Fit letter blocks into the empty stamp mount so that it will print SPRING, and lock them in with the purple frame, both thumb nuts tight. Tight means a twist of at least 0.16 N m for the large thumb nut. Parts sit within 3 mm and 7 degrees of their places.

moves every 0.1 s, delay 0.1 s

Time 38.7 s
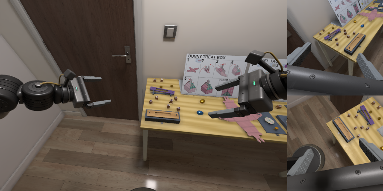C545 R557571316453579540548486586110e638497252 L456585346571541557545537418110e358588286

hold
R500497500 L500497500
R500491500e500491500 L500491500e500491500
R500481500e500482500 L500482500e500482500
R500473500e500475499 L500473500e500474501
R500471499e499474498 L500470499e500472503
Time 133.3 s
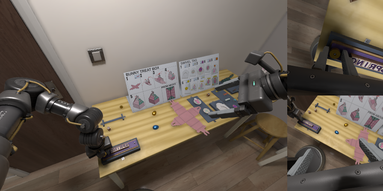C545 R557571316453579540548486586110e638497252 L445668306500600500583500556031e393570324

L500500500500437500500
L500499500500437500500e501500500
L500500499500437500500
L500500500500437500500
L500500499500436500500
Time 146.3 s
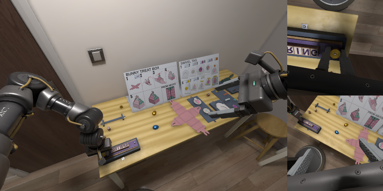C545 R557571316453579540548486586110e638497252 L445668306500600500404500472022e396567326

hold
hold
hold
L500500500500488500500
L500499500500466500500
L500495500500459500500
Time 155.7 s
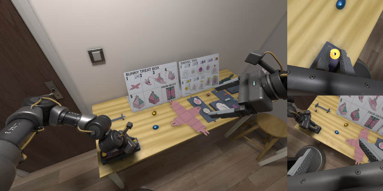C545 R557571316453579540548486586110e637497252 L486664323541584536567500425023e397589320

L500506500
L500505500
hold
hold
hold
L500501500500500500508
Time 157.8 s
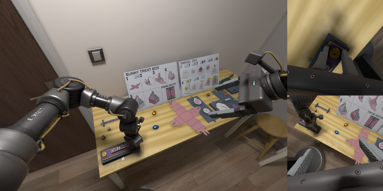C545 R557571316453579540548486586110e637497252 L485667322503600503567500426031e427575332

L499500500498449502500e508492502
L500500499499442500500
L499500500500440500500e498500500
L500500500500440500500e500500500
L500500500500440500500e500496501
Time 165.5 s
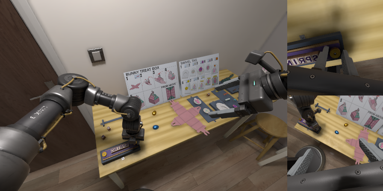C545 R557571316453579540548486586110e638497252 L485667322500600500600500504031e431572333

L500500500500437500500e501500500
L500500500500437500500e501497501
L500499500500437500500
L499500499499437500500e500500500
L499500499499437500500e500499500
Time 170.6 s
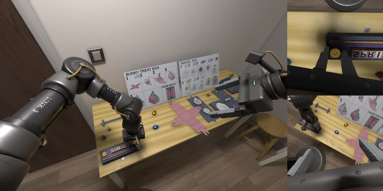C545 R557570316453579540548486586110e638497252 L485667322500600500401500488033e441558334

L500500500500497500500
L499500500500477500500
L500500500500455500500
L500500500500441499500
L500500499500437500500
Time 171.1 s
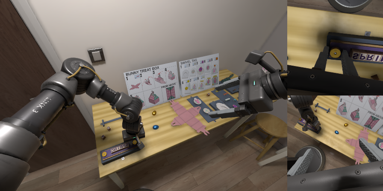C545 R557570316453579540548486586110e637497252 L485667322500600500406500465030e439559334

L499500500500437500500
L500500500500436500500
L499500500500436500500e491510499
L500500499500437500500
L500500500500437500500
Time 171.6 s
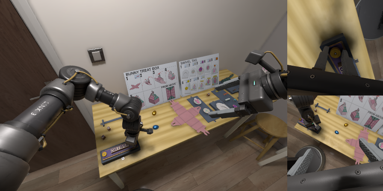C545 R557570316453579540548486586110e637497252 L485667322500600500483500401030e435566334

L500500500500436500500
L500500500500437500500
L500500500500437500500
L500500500500437500500e498508498
L500500500500437500500e501499500
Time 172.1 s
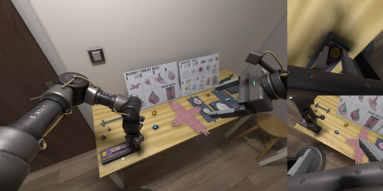C545 R557571316453579540548486586110e637497252 L485667322500600500577500436030e432572333

L500500500500437500500
L500500500500437500500e500497501
L499500499500436500500e500497501
L500499500500436500500
L500500499500437500500e500500500
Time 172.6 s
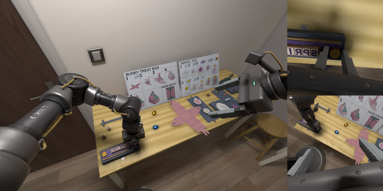C545 R557571316453579540548486586110e637497252 L485667322500600500594500534030e432572333

L500500500500437500500e501500500
L500500500500437500500
L500500500499437500500e501499500
L500500500499436500500e502499500
L500499501500437500500
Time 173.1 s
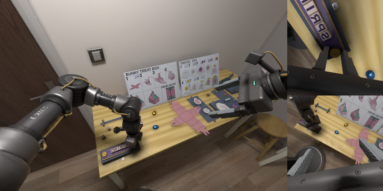C545 R557571316453579540548486586110e637497252 L485667322500600500518500598030e431573332

L500501499500436500500e500501500
L500500500500436500500e500497501
L499499500500437500500
L500500500500440500500
L500500499500460500500
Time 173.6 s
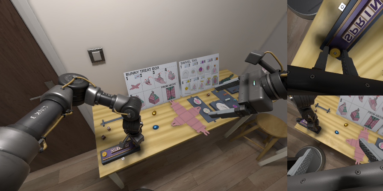C545 R557571316453579540548486586110e637497252 L485667322500600500424500565030e432572333

L500500500500481500500
hold
L499500500500500500481
hold
hold
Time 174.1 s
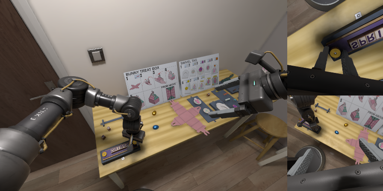C545 R557571316453579540548486586110e637497252 L485667322500600500406500534030e431575332

L500500500
hold
hold
L500500500500523500500
L500500500500546500500e504491502
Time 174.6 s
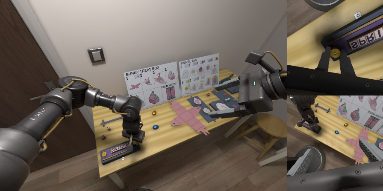C545 R557571316453579540548486586110e637497252 L485667322500600500406500535022e431575332

L500500500500561500500
L500500500500563500500e506486503
L500500500500564500500
L500500500500564500500
L500500500500563500500e507488502
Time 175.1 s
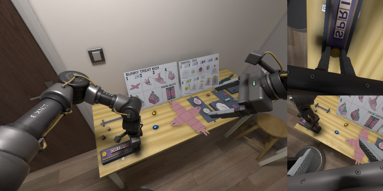C545 R557571316453579540548486586110e637497252 L485667322500600500478500598022e433570333

L500500500500563500500
L500500500500563500500e508486502
L500500500500564500500
L500500500500563500500
L500500500500564500500e510486501
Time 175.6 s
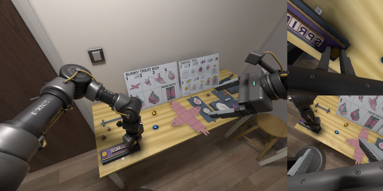C545 R557571316453579540548486586110e637497252 L485667322500600500573500568022e436564334

L500500500500563500500
L500500500500564500500e507493500
L500500500500564500500
L500500500500563500500e502499500
L500501500500563500500e499503500
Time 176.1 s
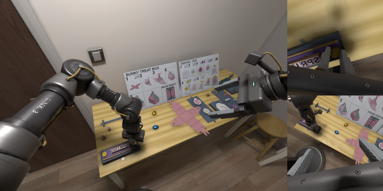C545 R557571316453579540548486586110e637497252 L485668322500600500596500471022e439560334

L500501500500563500500
L500500500500563500500e498502500
L500500500500563500500
L500500500500564500500e498502500
L500500500500564500500
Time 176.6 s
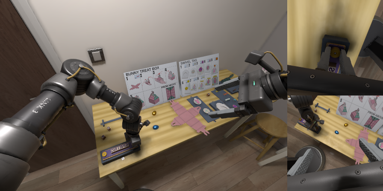C545 R557571316453579540548486586110e637497252 L485667322500600500523500403022e439560334

L500501500500564500500e500501500
L500501500500563500500e498503500
L500501500500563500500
L500501500500563500500
L500501500500563500500
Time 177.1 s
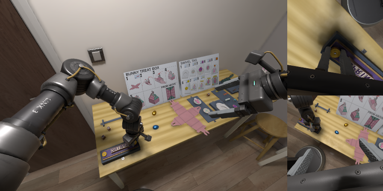C545 R557571316453579540548486586110e637497252 L485667322500600500427500431022e439560334

L500501500500559500510
L500501500500540500508
hold
L500500500500504500500
L500499500500496500500
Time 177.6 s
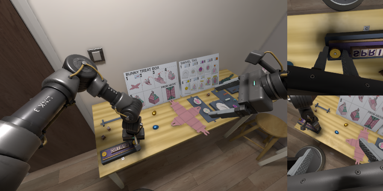C545 R557571316453579540548486586110e637497252 L485668322500600500400500491030e442556334

L500499500500477500500
L500499500500455500500
L499500500500442500500
L500500500500438500500
L500500500500438500500e493512499
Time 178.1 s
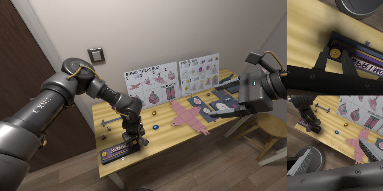C545 R557571316453579540548486586110e637497252 L485667322500600500421500438030e440559334

L500500500500437500500
L500500500500437500500
L500501500500437500500
L500500500500437500500e493511499
L500500499500438500500
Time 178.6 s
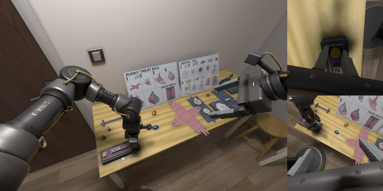C545 R557571316453579540548486586110e637497252 L485668322500600499514499401030e435566334

L500500499500438500500
L500500500500437500500
L499500500500437500500
L500500500500438500500
L500500500500438500500e497505499
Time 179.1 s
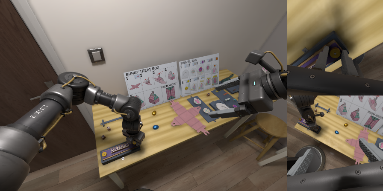C545 R557570316453579540548486586110e637497252 L485667322500600499592499461030e432571333

L500500500500438501500e502496501
L500499500500437501500
L500500500500437500500e500503499
L500501500500437500500e500500500
L499500500500442500500
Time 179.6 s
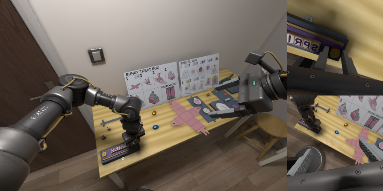C545 R557571316453579540548486586110e637497252 L485668322500600500580500559030e431573333

L500499500500460500500
hold
L500500500500496500500
L499500500500500500481
hold
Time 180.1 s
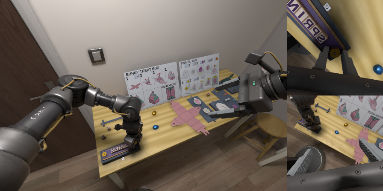C545 R557571316453579540548486586110e637497252 L485668322500600500546500589030e431574332

L500500500
hold
hold
hold
L500500500500522500500
L500500500500545500500e504488503
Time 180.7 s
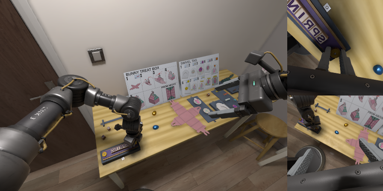C545 R557571316453579540548486586110e637497252 L485668322500600500547500588022e431574332

L500500500500559500500
L500500500500561500500
L500500500500561500500
L500500500500561500500
L500500500500561500500e509486502
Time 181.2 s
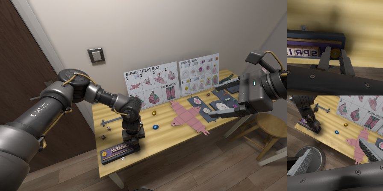C545 R557570316453579540548486586110e637497252 L485667322500600500599500512022e433568334

L501500500501560500500
L501500500501561500500
L501500500500561500500
L500500500500561500500e508487501
L500500500500561500500
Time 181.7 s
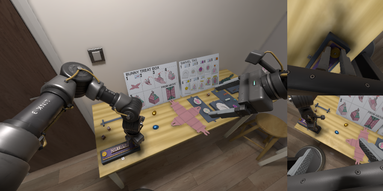C545 R557570316453579540548486586110e637497252 L485667322500600500555500417022e438561334

L501500500500562500500e504496500
L501500500500562500500
L500500500500560499500e498501500
L500500500500559500500e500501500
L500500500500550500500
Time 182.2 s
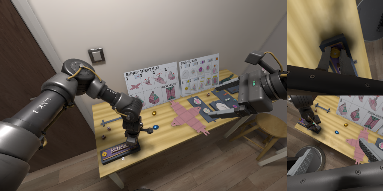C545 R557571316453579540548486586110e638497252 L485667322500600500469500405022e440559334

L500500500500539500500
L500500500500528500500
L500500500500520500500e499501500
L500500500500512500500
hold
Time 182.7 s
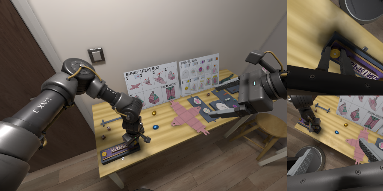C545 R557571316453579540548486586110e637497252 L485667322500600500426500433022e440559334

hold
hold
L500500500500501499512
hold
hold
L500500500500501500500
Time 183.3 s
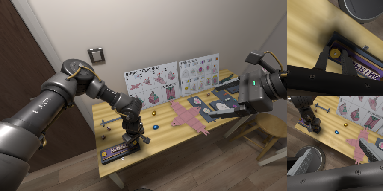C545 R557571316453579540548486586110e637497252 L485667322500600500424500435034e439560334

L500496500
L500489500
L500479500
L500472500
L500467500
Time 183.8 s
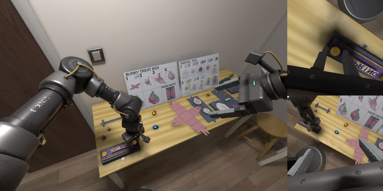C545 R557571316453579540548486586110e637497252 L485664322500600500424500435034e438557335

L499466499
L500466500
L500466500
L500469500
L500474500
